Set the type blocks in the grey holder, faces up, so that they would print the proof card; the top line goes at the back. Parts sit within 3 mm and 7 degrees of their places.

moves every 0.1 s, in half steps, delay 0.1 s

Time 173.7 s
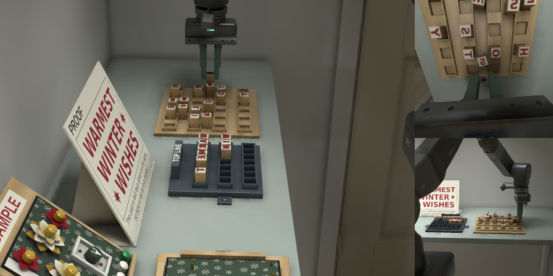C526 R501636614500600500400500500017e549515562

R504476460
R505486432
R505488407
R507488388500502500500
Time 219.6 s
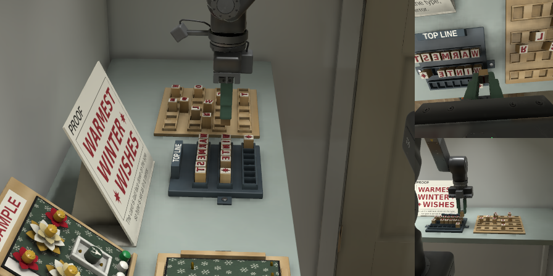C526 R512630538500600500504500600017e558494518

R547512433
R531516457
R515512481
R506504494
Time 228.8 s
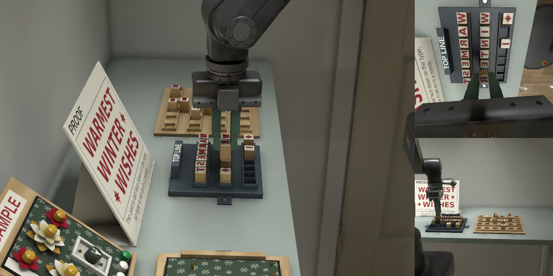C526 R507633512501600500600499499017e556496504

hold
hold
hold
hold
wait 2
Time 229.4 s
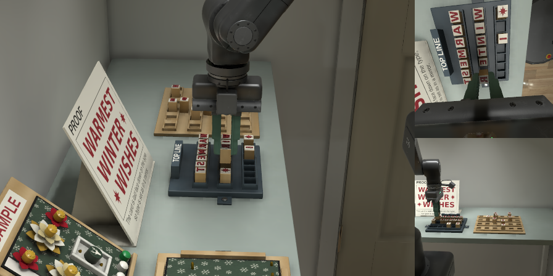C526 R507633511500600500600500496017e556496504

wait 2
R501510501
R501522501
R503526500
R503524500
R503518500
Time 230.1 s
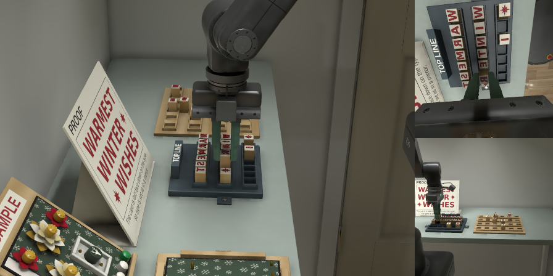C526 R507638511500600500600500496017e552499503

R501516501
R501516501
R501512501
R503506500
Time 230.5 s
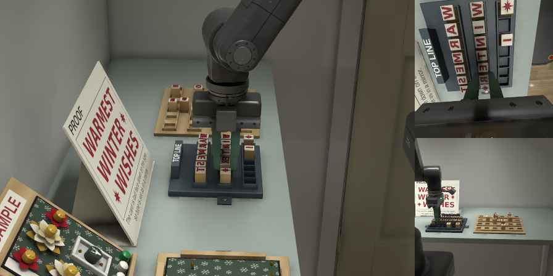C526 R507642511500600500600500496017e549501503

hold
hold
R501500501500500500510
R501498501
hold
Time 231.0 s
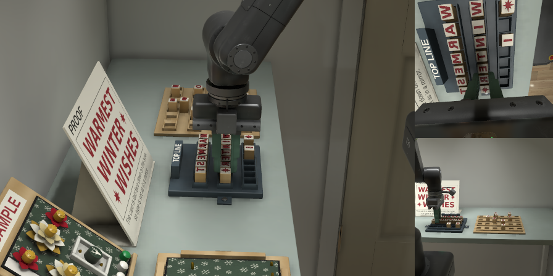C526 R507642511500600500600500496017e549501503

hold
hold
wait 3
R503480500
R501462501
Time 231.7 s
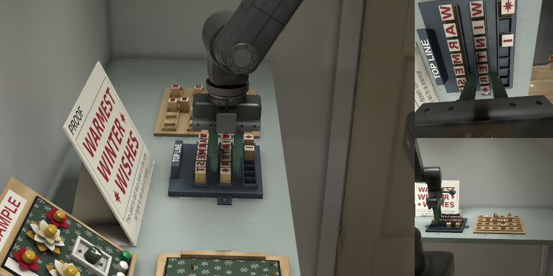C526 R507642512500600500600500496027e550500503

R500462517500492500500
R498474538500480500500
R495482568500462500500
R493486595500448500500
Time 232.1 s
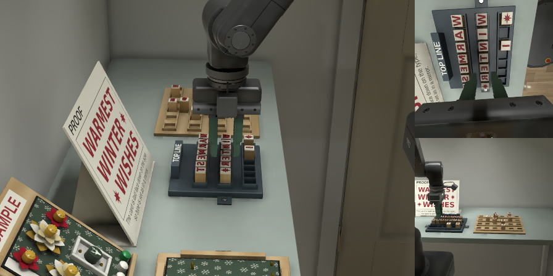C526 R507635517500600500600500506027e554497508

R491490613500440500500
R491492621500434500500
R491496624503432500500
R490498626503432500500
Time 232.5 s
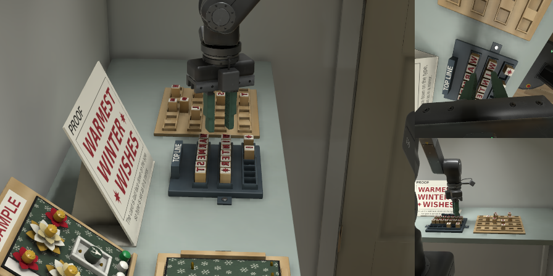C526 R505633541500600499587501550027e552498523

R488500624503430500500
R490504623501432501500
R491508616500436500500
R492512604501442499500
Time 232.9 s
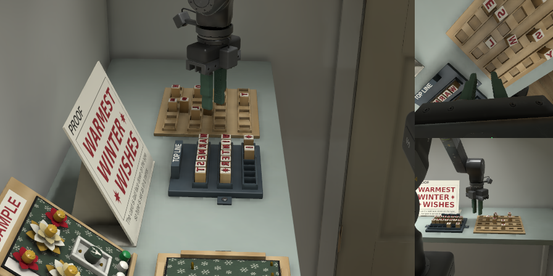C526 R502634567500600499553501585027e550503538

R494514578503454500500
R497516549501470501500
R499510523501486501500
hold
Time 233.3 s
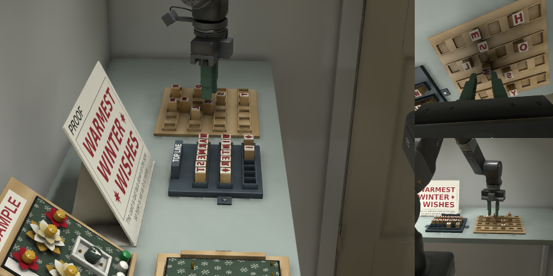C526 R501637582500600499526501597027e547507545

hold
R501498499
R501500499
R501514499
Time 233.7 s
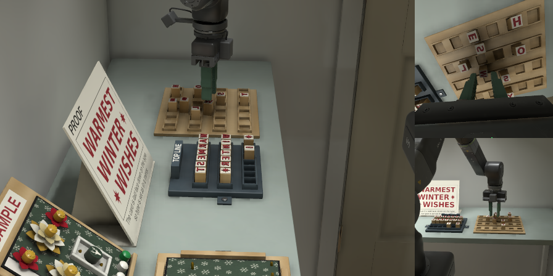C526 R501637583500600500525500597027e547507545

R501526499
R501526499
R501518499500500500483
R501510499
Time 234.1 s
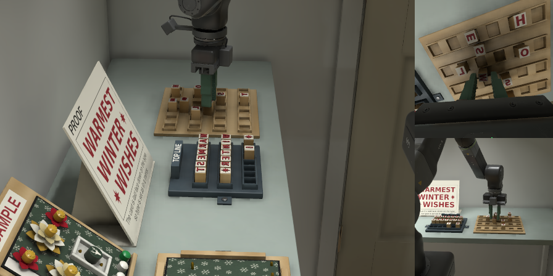C526 R501642583500600500526500597027e545510546

hold
hold
hold
hold
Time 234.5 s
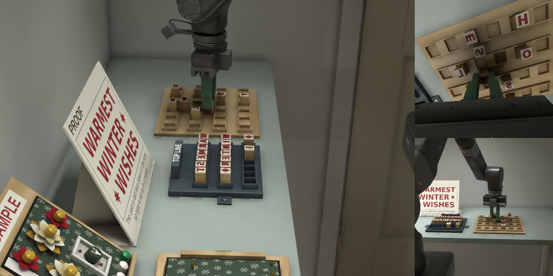C526 R501643583500600500525500597017e544511547

R503498497500500500493
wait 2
R501486499
R501472499
R501456499
R502450496500498500500
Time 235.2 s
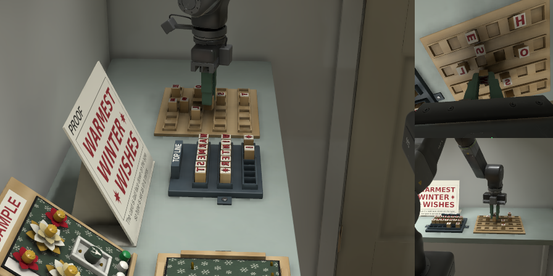C526 R501638583500600500525500597017e547508545

R506460486500488500500
R511474473500472500500
R520484451500452500500
R526486431500432500500
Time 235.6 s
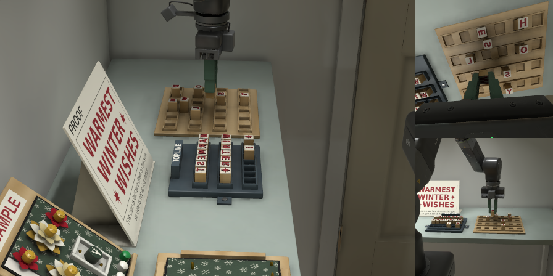C526 R503632577500600500506500600017e551503541

R530488419500420500500
R532492415500414500500
R533496413500412500500
R533498413500410500500
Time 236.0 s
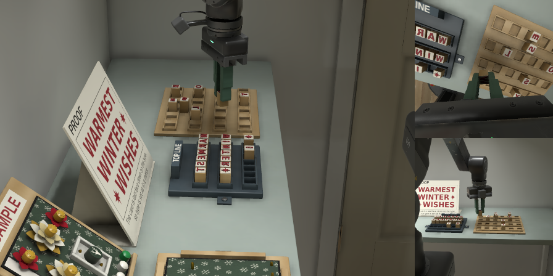C526 R509630560500600500446500584017e555497531

R533498413500410500500
R533500413500412500500
R532506417500416500500
R529508426499424499500
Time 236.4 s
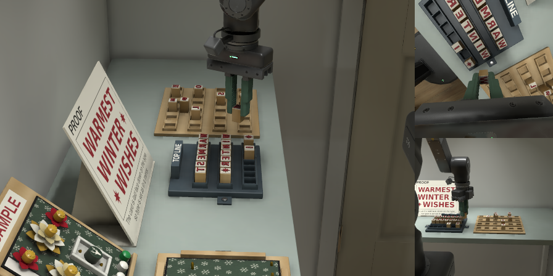C526 R516631542500600501406499535017e559493521

R523512445499442499500
R515512464499462501500
R509508483499482501500
hold
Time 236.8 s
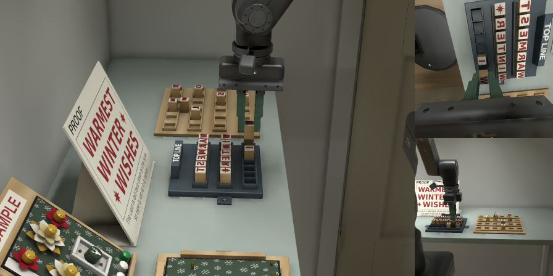C526 R519633533500600500400500504017e559493516

hold
R501500499500500500500
R501502499
R503510500
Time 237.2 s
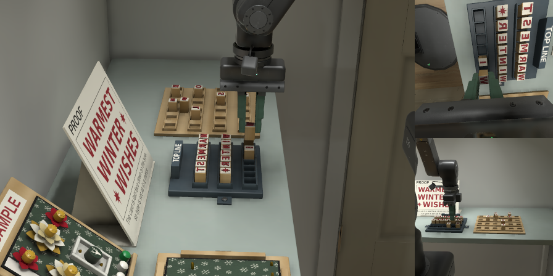C526 R519634533500600500400500504017e559493516

R501520501
R501524501
R500522500
R503520500
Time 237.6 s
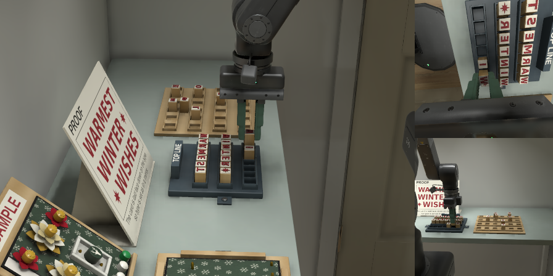C526 R519638533500600500400500504017e555496516

R501518499
R503514500
R503512500
R503508500
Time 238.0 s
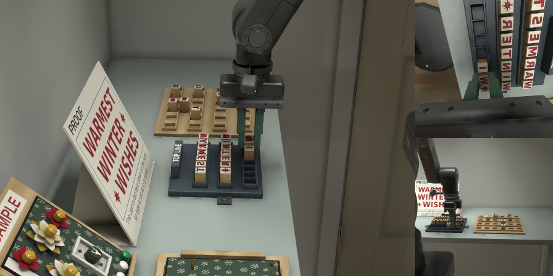C526 R519642533500600500400500504017e552498516

hold
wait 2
R501498501500500500510
R501496501
hold
